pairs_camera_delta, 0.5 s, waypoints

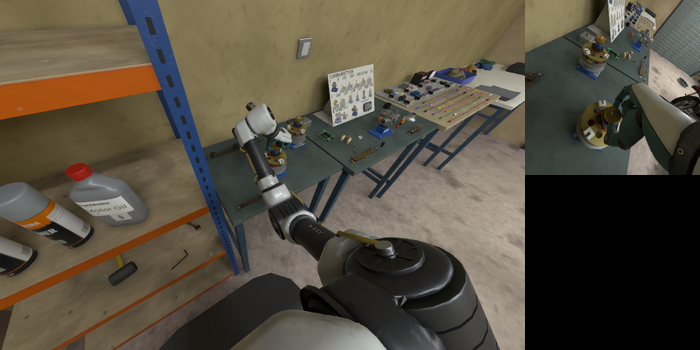R 57 -113 745, -11 56 82, 85 -37 37, 17, tips 14 24 107, 18 68 108, 7 45 63, -10 43 56, -22 42 51. Base. Head -31 46. Camera 611, 1 -68 -73

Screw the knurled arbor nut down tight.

position x=+0 y=-11 z=-12 rotation rx=+0.0 ry=+0.1 rz=+0.3 grip=+16 thumb thumb_x=+1 thumb_y=-11 thumb_z=+1 index index_x=-1 index_y=+12 index_z=+1 middle middle_x=+0 middle_y=-1 middle_z=+7 ring ring_x=+0 ring_y=-2 ring_z=+6 little little_x=+1 little_y=-2 little_z=+5 | base forward=+0 left=+0 turn_left=+0.0
